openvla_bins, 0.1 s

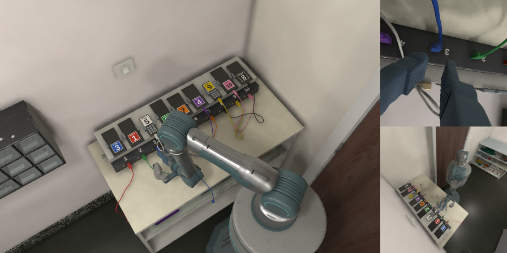R -140 128 1680, -60 -34 73, -77 51 -40, 22. Base. Camera 2403, -3 -48 -88

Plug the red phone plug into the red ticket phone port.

130 129 125 128 128 128 63 128 128 128
